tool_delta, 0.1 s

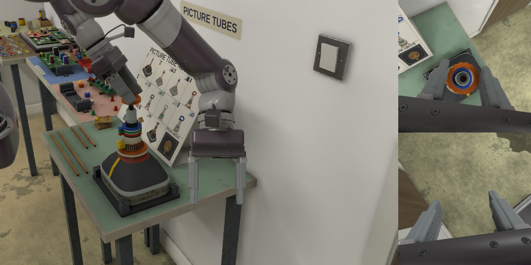R 47 443 595, 3 81 -59, -100 -1 -6, 74. L -157 400 967, 57 82 -8, -13 0 -99, 49. Base. Camera 690, 2 46 89, 100 -3 0

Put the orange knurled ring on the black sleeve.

R500500500 L493501512499495500490 B500500500
